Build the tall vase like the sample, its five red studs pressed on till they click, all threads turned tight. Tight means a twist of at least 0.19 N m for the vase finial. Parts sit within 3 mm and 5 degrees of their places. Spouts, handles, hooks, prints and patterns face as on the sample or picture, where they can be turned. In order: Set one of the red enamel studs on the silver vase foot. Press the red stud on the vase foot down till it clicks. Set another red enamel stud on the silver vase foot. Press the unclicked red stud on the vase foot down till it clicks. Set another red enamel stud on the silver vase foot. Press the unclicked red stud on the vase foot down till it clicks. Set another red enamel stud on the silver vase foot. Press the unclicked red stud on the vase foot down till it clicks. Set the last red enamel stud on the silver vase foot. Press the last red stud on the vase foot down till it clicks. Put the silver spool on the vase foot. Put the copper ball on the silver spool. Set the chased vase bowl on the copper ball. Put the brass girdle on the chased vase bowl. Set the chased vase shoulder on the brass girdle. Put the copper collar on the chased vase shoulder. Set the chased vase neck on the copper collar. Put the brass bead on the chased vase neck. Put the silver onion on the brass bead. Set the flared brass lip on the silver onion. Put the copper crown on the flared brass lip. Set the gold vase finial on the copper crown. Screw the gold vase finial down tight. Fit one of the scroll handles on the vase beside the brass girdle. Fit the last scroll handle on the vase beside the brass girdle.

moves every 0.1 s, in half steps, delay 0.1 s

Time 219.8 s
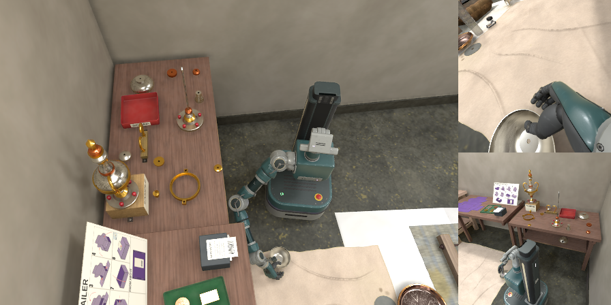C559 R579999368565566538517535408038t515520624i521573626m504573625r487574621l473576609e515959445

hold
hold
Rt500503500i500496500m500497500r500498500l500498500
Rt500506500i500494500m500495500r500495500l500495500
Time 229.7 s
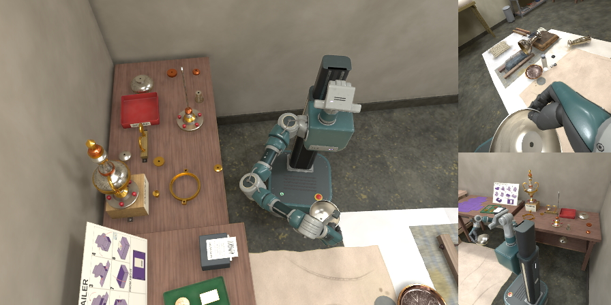C559 R613845371535568564562535430000t515540624i521551626m504552625r487548621l473549609e527835413

R502462502e500464500
R500466502e500468500
R500468500e502468500
R502466500e502464500
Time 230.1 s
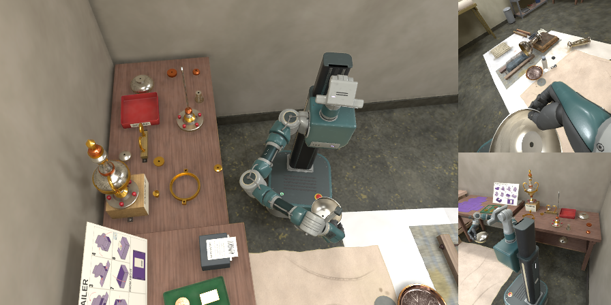C559 R613838371535568564562535430000t515540624i521551626m504552625r487548621l473549609e527827413

R502468502e500464502
R502474502e500472502
R502480502e500480500
R502488502e500490500
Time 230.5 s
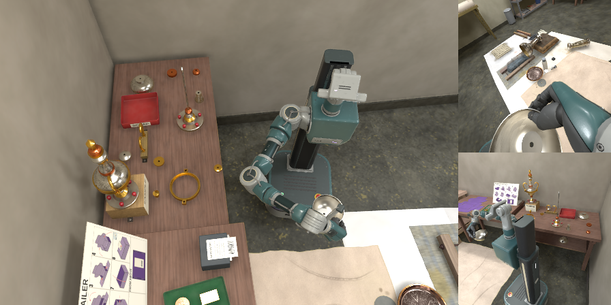C559 R613832371535568564562535430000t515540624i521551626m504552625r487548621l473549609e527822413

hold
hold
hold
hold
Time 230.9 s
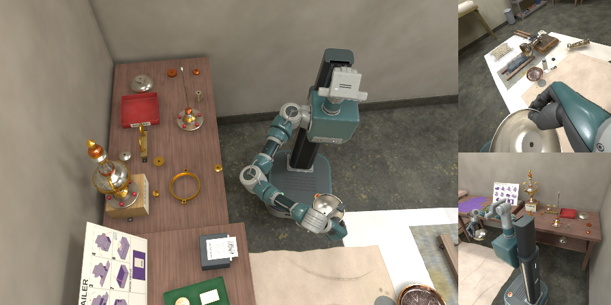C559 R613831371535568564562535430000t515540624i521551626m504552625r487548621l473549609e527821413

R502496502
R502492502
R502488502e500488500
R502480502e500480500
R502474502e500476500
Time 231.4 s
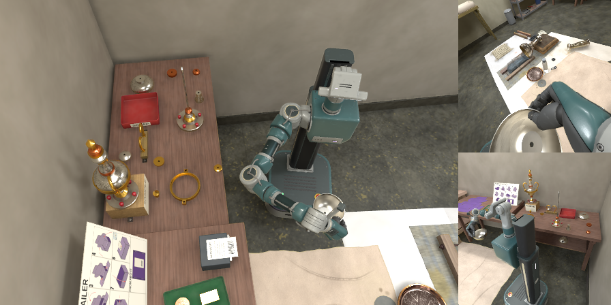C559 R613828371535568564562535430000t515540624i521551626m504552625r487548621l473549609e527818413

R502468502e502472500
R502462500e502464500
R502456502e502458500
R502452502e502454500
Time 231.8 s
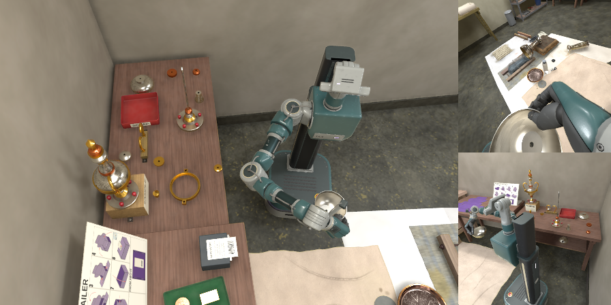C559 R613822371535568564562535430000t515540624i521551626m504552625r487548621l473549609e527813413

R502444502e502450498
R502450502e502454498
R502456502e502460500
R502456502e502458500
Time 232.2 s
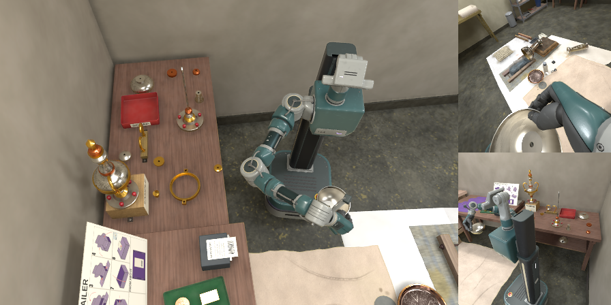C559 R613811371535568564562535430000t515540624i521551626m504552625r487548621l473549609e527803413

R502454502e500456500
R502458502t506538477i497470481m501493496r501495498e500460500
R502462502e500464500
R502464502e500466500
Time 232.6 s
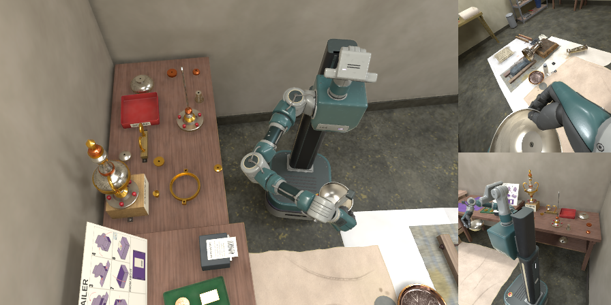C559 R613802371535568564562535430000t515540624i521551625m504552625r487548621l473549609e527794413

R502468502e502470500
R502462502e502464500
R502458502e500458500
R502462502e500462500
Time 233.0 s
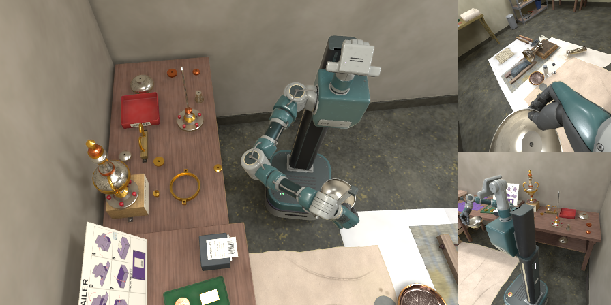C559 R613793371535568564562535430000t515540624i521551625m504552625r487548622l473549609e527784413

R502464502e502466500
R502456502e502460500
R502454502e500456500
R502462502t506538478i497469482r502494497e500462500
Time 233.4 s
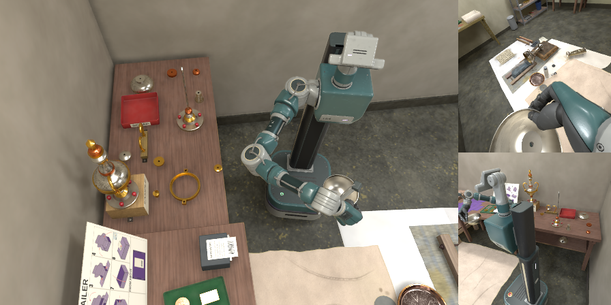C559 R613786371535568564562535430000t515540624i521551625m504552625r487548622l473549609e527778413

R502464502e500464500
R502464502e502466500
R502458502e502460500
R502452502e502456500
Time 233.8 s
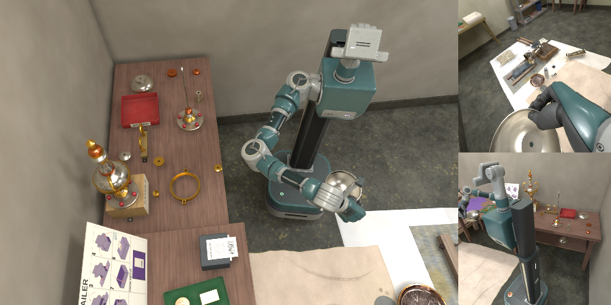C559 R613777371535568564562535430000t515540624i521551626m504552625r488548621l473549609e527768413

R502450502e500452500
R502456502e500456500
R502460502e500460500
R502460502e502462500
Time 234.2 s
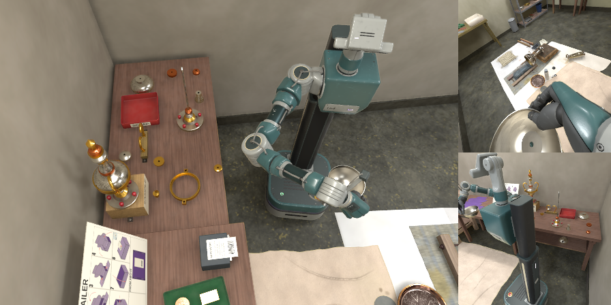C559 R613768371535568564562535430000t515540624i521551626m504552625r488548621l473549609e527758413

R502458502e502460500
R502456502e502456500
R504452504e500454500
R502456504e500458500
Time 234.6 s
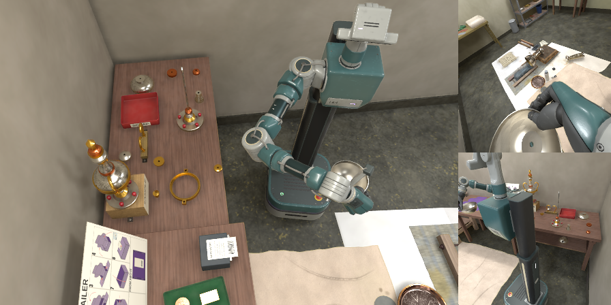C559 R613758371535568564562535430000t515540624i521551626m504552625r488548621l473549609e527749413

R502458502e502460500
R502456502e502458500
R504452502e502454500
R502454502e500454500
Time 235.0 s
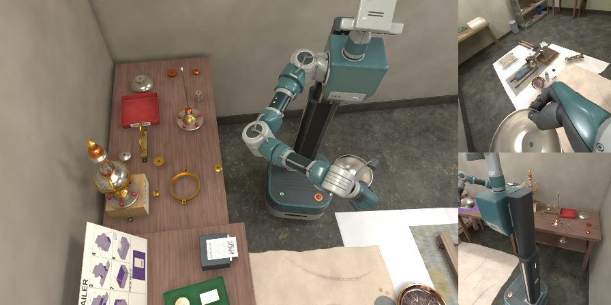C559 R613749371535568564562535430000t515540624i521551626m504552625r488548621l473549609e527740413

R502456502e500456500
R502458502e500458500
R502456502e502460500
R502460502e502460500
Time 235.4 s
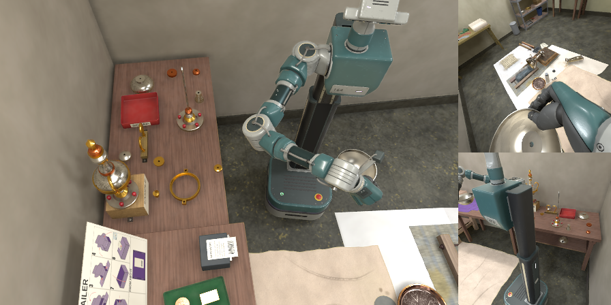C559 R613741371535568564562535430000t515540624i521551626m504552625r488548621l473549609e527733413

R504466504e500462502
R504476504e498470502
R502482502e500480500
R502486502
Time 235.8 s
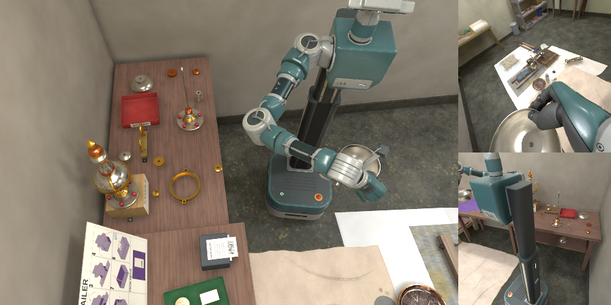C559 R613735371535568564562535430000t515540624i521551626m504552625r488548621l473549609e527724413

hold
Rt507538478i497469480m500494497r501495497
hold
hold
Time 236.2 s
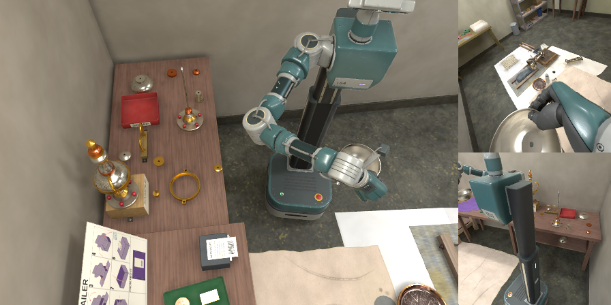C559 R613734371535568564562535430000t515540624i521550626m504552625r488548621l473549609e527724413

R502498502 B500500499
B502499495
B504498488
B507496480
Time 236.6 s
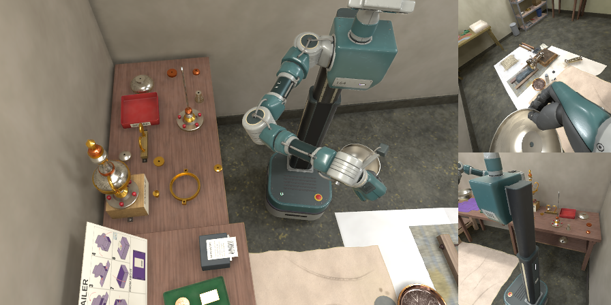C559 R611734371536568564561535429000t515540624i521550625m503552625r488548621l473549609e525724414

B509494471
B512492463
B514491456
B516489450
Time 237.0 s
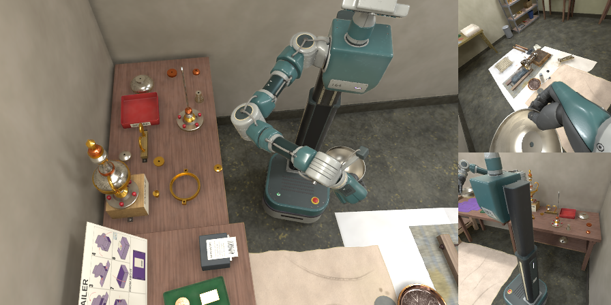C559 R594734367542568560553535423000t515540624i521550625m503552625r488548621l473549609e514724419

B518488444
B519487438
B521486432
B522484427
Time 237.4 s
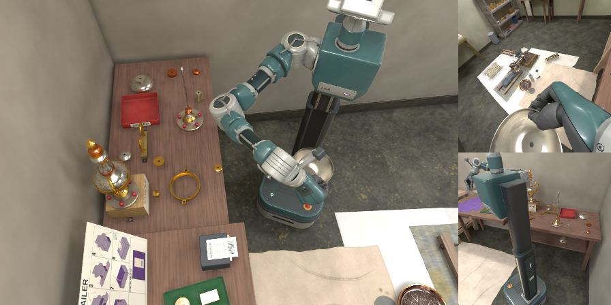C559 R568734365551568553541535416000t515540624i521550625m503552625r488548621l473549609e500724427

B524483423
B525482420
B526482418
B526482417
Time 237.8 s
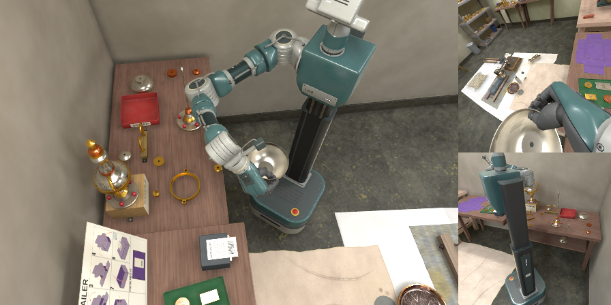C559 R525734371563568538517535408000t515540624i521550625m503552625r488548621l473549609e473724451

B526482416
B525482415
B525481416
B525482417
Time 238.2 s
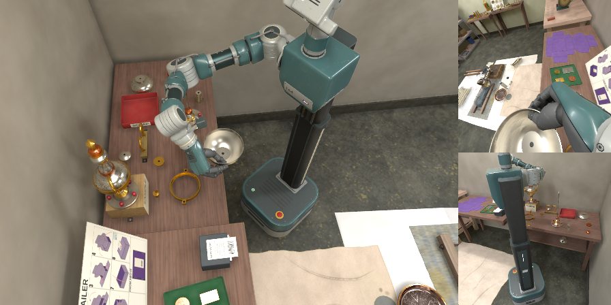C559 R492734384570568523496535406000t515540624i521550625m503552625r488548621l473549609e460724470

B525483420
B524484423
B523484428
B521485432
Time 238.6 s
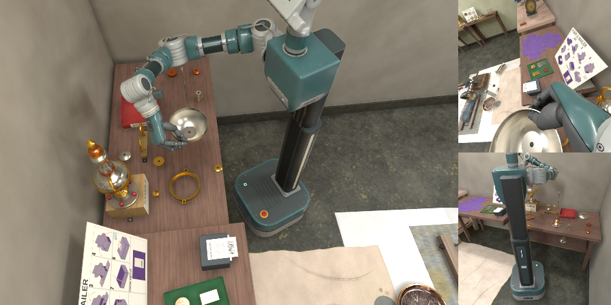C559 R457734408573568504472535411000t515540624i521550625m503552625r488548621l473549609e448724504

B520486437
B518488442
B516490449
B514491456
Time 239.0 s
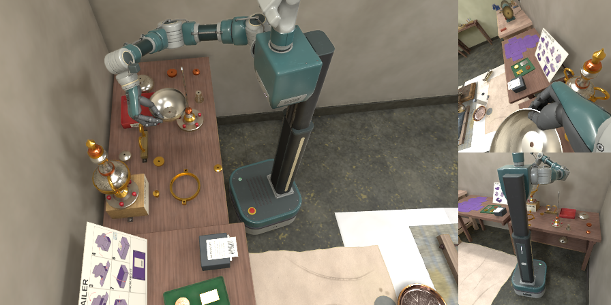C559 R438734430573568491457535417000t515540624i521550625m503552625r488548621l473549609e445724525

B512492463
B509494471
B506496479
B504498487
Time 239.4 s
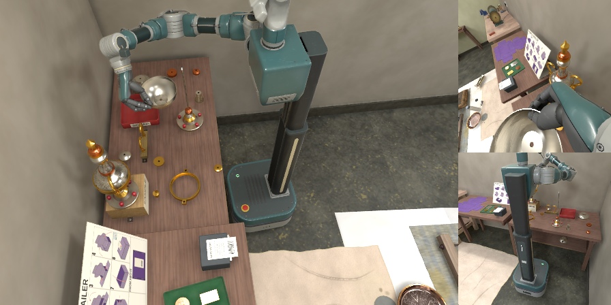C559 R429734443572568484450535421000t515540624i521550625m503552625r488548621l473549609e446724536

B502499494
hold
hold
hold
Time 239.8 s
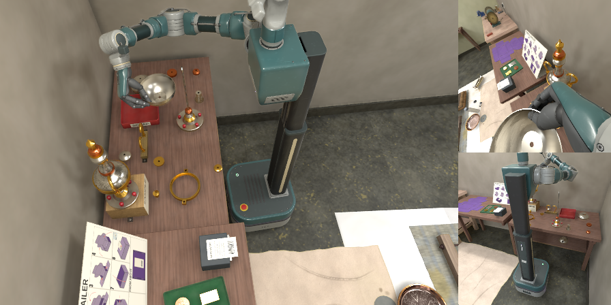C559 R429734444571568484449535422000t515540624i521550625m503552625r488548621l473549609e446724537

hold
R503500522500506500500t506537479r501496498
R505500548500514500500
R505500578498522500500
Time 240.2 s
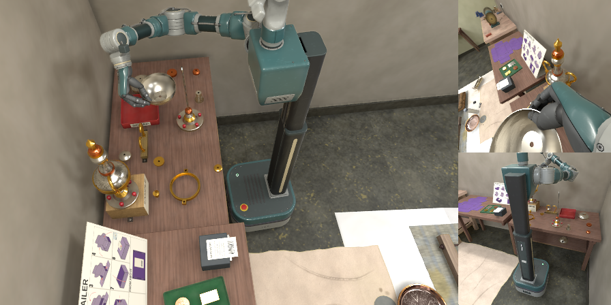C559 R428734448570568480445535424000t515540624i521550625m503552625r488548621l473549609e447725543

R506502596498528500500
R506502606498530500500
R507502608500530502500
R507502608500532502500e579494605
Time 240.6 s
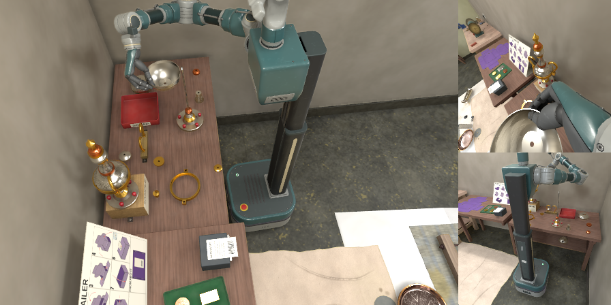C559 R429735467565568466431533435000t515540624i521550625m503552625r488548621l473549609e456727560

R507502610498532500500e588484603
R507502610498532500500
R507502610498532500500
R507502610500532502500
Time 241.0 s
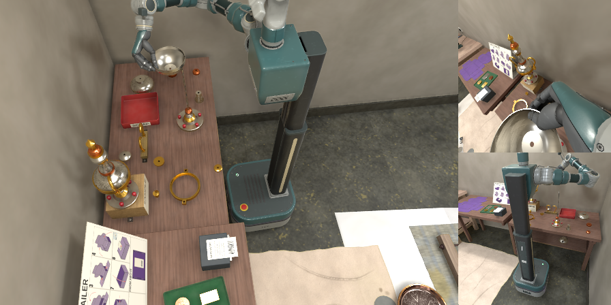C559 R429736493552568448416531455000t515540624i521550625m503552625r488548621l473549609e480723586

R507502610500532502500
R507502608500530500500
R507502608498530500500
R507504608498532502500
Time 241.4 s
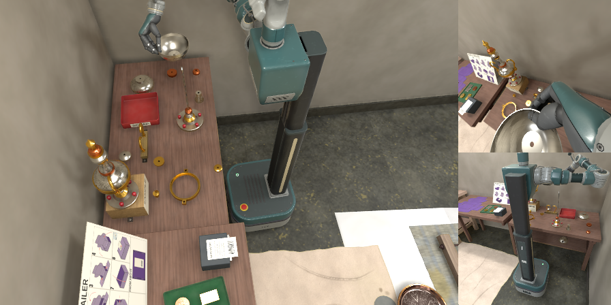C559 R430736517538567437408530476000t515540624i521550625m503552625r488548621l473549609e502714598

R509506608500530502500
R508514606500524502500
R504524604500518502500
R504536598500510500500
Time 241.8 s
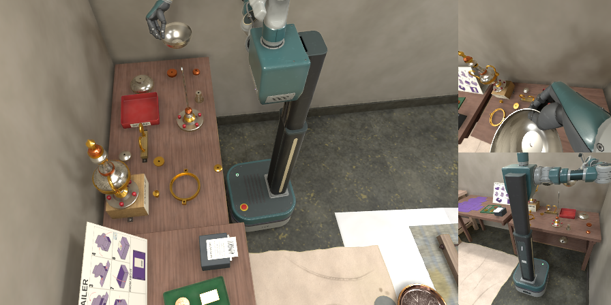C559 R430739537526567431404528492000t515540624i521550625m503552625r488548621l473549609e518704601

R503544590
R502538572
R503528550502500500500
R503514524
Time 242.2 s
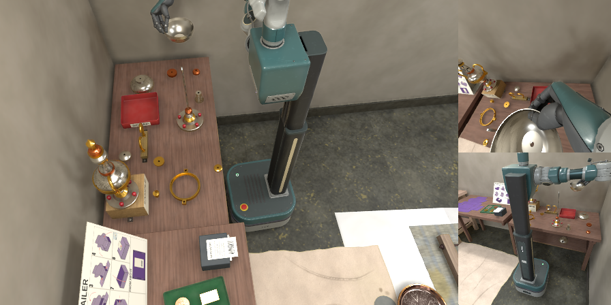C559 R430747555524567430404528494000t515540624i521550625m503552625r488549621l473549609e524701601

hold
hold
hold
hold
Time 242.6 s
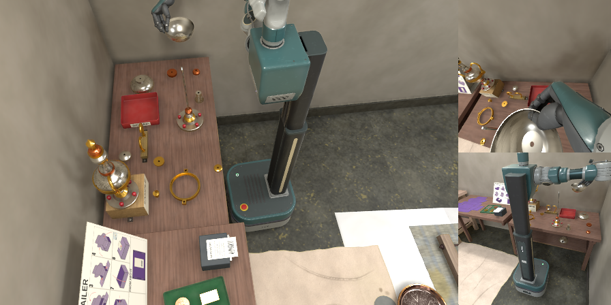C559 R430749557524567430404528494000t515540624i521550625m503552625r488549621l473549609e524700601

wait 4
R504498494
hold
hold
R504498498
